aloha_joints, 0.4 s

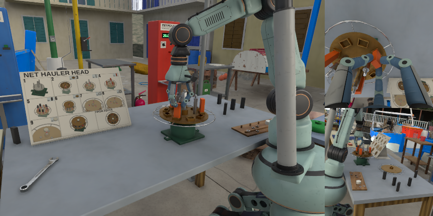R joints -51 3 106 -9 63 6, 264 313 169, -1 1 -100, 66 75 0, 23, tips 0 -23 146, 10 6 142, -20 12 147. Torso joints 136. Base. Camera -240 896 403, 67 -67 -31, -70 -71 2
[-0.895, 0.053, 1.852, -0.158, 1.108, 0.106, 0.16, 0.000, -0.023, 0.146, 0.010, 0.006, 0.142, -0.020, 0.012, 0.147, 0.136, 0.000, 0.000, 0.000]

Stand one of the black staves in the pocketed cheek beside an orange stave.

[-0.897, 0.046, 1.842, -0.157, 1.124, 0.105, 0.21, 0.000, -0.024, 0.146, 0.019, 0.011, 0.145, -0.021, 0.012, 0.147, 0.136, 0.000, 0.000, 0.000]
